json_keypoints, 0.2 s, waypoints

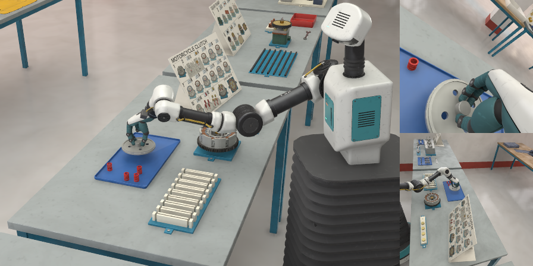R 730 -226 69, -1 0 -100, 84 -55 -1, 18, tips 15 30 124, 24 63 125, 6 63 125, -10 43 56, -22 42 51. Base. Camera 722 1578 1054, -11 -88 -47, -99 12 1
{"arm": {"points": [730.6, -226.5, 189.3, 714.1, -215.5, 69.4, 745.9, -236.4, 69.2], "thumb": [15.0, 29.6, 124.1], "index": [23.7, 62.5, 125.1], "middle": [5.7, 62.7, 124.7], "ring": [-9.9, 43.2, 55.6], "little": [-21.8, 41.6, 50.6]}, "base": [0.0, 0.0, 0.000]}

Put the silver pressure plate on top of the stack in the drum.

{"arm": {"points": [726.0, -247.7, 227.2, 715.6, -239.3, 107.4, 737.0, -248.8, 107.2], "thumb": [16.9, 50.8, 117.2], "index": [21.9, 51.7, 121.2], "middle": [6.2, 53.9, 121.6], "ring": [-10.0, 43.5, 55.4], "little": [-21.1, 40.8, 51.3]}, "base": [-0.1, 0.2, 0.000]}
